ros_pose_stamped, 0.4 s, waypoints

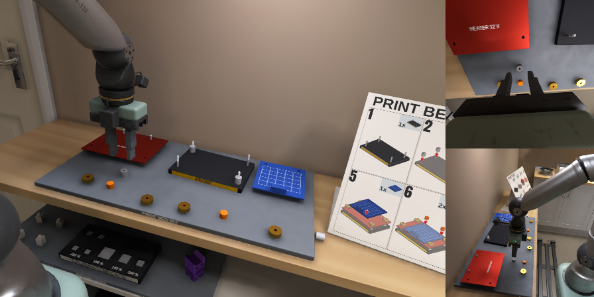R 366 -14 928, 0 0 -100, -1 -100 0, 34. Camera -142 -354 1261, 87 18 -46, 25 -96 9
pose: {position: {x: 0.3663, y: -0.0136, z: 0.9282}, orientation: {x: 1.000, y: -0.005, z: 0.000, w: 0.001}}
gripper: {position: 0.0338}

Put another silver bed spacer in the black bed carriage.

pose: {position: {x: 0.3671, y: -0.0139, z: 0.8771}, orientation: {x: 1.000, y: -0.005, z: -0.001, w: 0.001}}
